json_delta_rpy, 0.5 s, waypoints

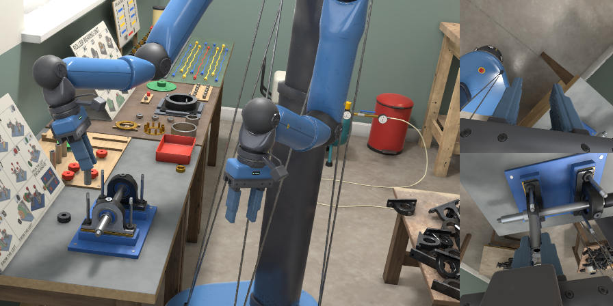R 578 -74 204, -24 29 -93, -76 -65 0, 16. L 420 277 179, 13 2 -99, 94 -32 12, 40. Base. Camera 1267 1032 832, -66 -63 -41, -72 69 9

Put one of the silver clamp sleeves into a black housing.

{"right": {"position": {"x": 1.6, "y": 1.5, "z": -13.2}, "rotation": {"roll": 0.0, "pitch": 0.3, "yaw": 0.9}, "grip": 0.00}, "left": {"position": {"x": -0.6, "y": -0.7, "z": 0.4}}, "base": {"forward": -0.1, "left": -0.1, "turn_left": 0.0}}
